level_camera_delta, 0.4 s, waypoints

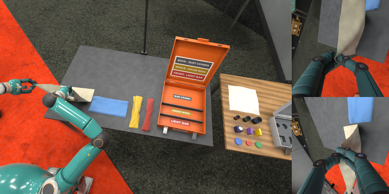R -429 836 465, -5 76 65, -26 61 -74, 0, tips 0 2 143, 12 -2 144, -12 3 146. L -666 836 501, 27 76 59, 0 61 -79, 0, tips 0 0 144, 12 -5 147, -12 -4 147. Base. Camera 1124, 4 89 46, 100 -5 0

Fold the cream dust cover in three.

R496525477495499501501t500523483i500484490m500478488 L497525475496501501501t500474482i500524486m500523487 B500500500
